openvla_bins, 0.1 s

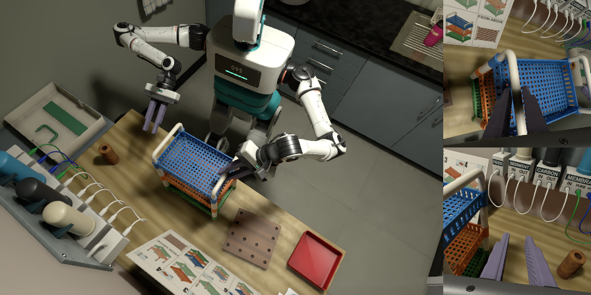R -278 -71 1044, -33 94 6, -93 -34 16, 28. L 12 89 894, -65 34 68, -68 -66 -32, 20. Base. Camera 1163, 1 -47 -88

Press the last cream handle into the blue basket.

128 128 128 128 128 128 56 129 125 123 128 126 129 0 128 128 128
